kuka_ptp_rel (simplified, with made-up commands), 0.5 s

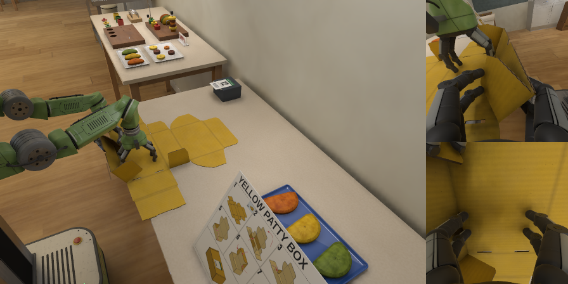R joints -20 -2 70 27 40 -117 58, 523 -35 817, 0 1 -100, 100 1 0, 100, tips 18 -58 147, 18 58 146, -18 58 146, -18 -59 146. L joints 18 -23 73 25 109 -122 12, 445 76 837, 4 -94 -34, -98 2 -19, 40, tips 18 26 146, 18 -30 146, -18 -32 146, -18 22 145. Torso joints 683. Base. Camera 428 -913 1618, 33 69 -65, 90 -44 0

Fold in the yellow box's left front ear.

R: GRIP(100.0)
R: SET_middle({middle_x 0.0, middle_y 2.1, middle_z 0.0})
R: SET_ring({ring_x 0.0, ring_y 0.9, ring_z 0.4})
L: PTP_REL {A1 0.15, A2 -0.97, A3 0.19, A4 0.72, A5 0.01, A6 0.16, A7 -1.11}
L: GRIP(4.9)
L: SET_thumb({thumb_x 0.0, thumb_y -14.0, thumb_z -3.0})
L: SET_index({index_x 0.0, index_y 12.3, index_z -2.9})
L: SET_middle({middle_x 0.0, middle_y 13.4, middle_z -2.9})
L: SET_ring({ring_x 0.0, ring_y -14.3, ring_z -3.3})
